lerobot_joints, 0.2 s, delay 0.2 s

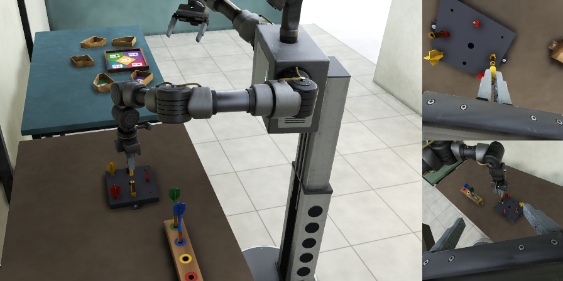R joints 114 52 -57 138 -66 17 -41, 404 -132 534, 38 69 -61, 87 -49 -1, 110. L joints 93 12 -105 70 -77 8 172, 606 142 157, 0 0 -100, -40 92 0, 7. Torso joints 920. Base. Camera 452 1421 1077, -8 -84 -54, -100 9 2
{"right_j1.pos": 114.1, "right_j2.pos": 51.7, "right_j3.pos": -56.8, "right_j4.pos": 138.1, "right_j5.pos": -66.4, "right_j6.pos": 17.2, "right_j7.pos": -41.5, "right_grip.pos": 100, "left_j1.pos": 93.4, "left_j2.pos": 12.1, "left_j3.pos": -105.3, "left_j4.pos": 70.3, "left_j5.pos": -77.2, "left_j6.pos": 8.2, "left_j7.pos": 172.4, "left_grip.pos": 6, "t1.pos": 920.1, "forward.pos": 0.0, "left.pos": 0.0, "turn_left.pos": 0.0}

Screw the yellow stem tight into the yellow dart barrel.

{"right_j1.pos": 114.1, "right_j2.pos": 51.7, "right_j3.pos": -56.8, "right_j4.pos": 138.0, "right_j5.pos": -66.4, "right_j6.pos": 17.2, "right_j7.pos": -41.6, "right_grip.pos": 100, "left_j1.pos": 92.1, "left_j2.pos": 11.7, "left_j3.pos": -105.8, "left_j4.pos": 69.3, "left_j5.pos": -76.2, "left_j6.pos": 7.4, "left_j7.pos": 171.8, "left_grip.pos": 0, "t1.pos": 920.0, "forward.pos": 0.1, "left.pos": 0.0, "turn_left.pos": 0.0}
